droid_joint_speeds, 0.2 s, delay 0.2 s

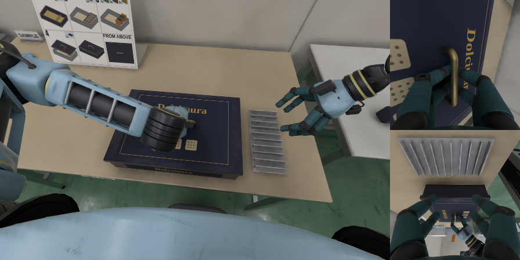R joints 88 82 -85 121 -62 73 35, 390 -217 170, 0 54 -84, -100 -1 0, 60, tips 18 -38 131, 19 38 131, -19 38 131, -19 -38 131. L joints 91 36 -106 139 -138 91 107, 400 83 100, 61 2 -79, 79 -1 61, 0, tips 19 0 127, 19 -9 131, -19 -9 130, -19 0 127. Torso joints 653. Base. Head 6 60. Camera 119 5 536, 49 5 -87, 10 -100 0

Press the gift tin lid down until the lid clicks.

[0.00, -0.01, 0.00, -0.01, 0.00, 0.00, 0.00, 0.46, 0.000, 0.000, 0.000, 0.000, 0.000, 0.000, 0.000, 0.000, 0.000, 0.000, 0.000, 0.000, 0.00, 0.00, 0.01, 0.00, 0.01, 0.00, -0.01, 1.00, 0.000, -0.037, -0.032, 0.000, 0.046, -0.057, 0.000, 0.047, -0.056, 0.000, -0.045, -0.052, 0.000, 0.000, 0.000, 0.00, 0.00, 0.00]
